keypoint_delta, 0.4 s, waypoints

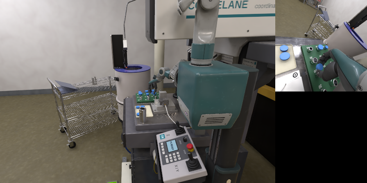R 118 507 1298, 0 100 -1, -72 1 69, 19, tips 15 30 124, 24 63 125, 7 64 125, -10 43 56, -22 42 51. Base. Camera 610, -1 36 93, 100 3 0

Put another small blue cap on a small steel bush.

R529507515492500514512500492t502511497i499495499m500495498r500501500l500500500 B500500500
